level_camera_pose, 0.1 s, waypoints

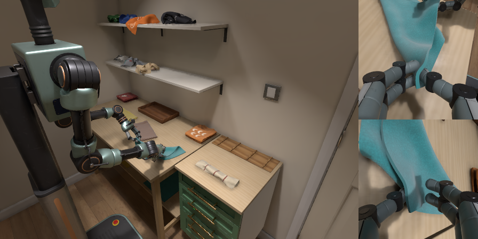R -141 767 976, 9 69 72, 56 -63 54, 19, tips 0 -18 145, 12 18 147, -12 17 147. L -298 740 1088, 56 75 -35, -45 -8 -89, 0, tips 0 7 143, 12 -6 145, -12 -6 145. Base. Camera 816, -1 48 88, 100 3 0
R465692494509569572556437554019t500500500i500500500m500500500 L426685522556575465455492411000t500500500i500500500m500500500 B500500500

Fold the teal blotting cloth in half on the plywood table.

R464692493509569571556437554009t500505500i500493500m500494500 Lt500481489i500515493m500515492
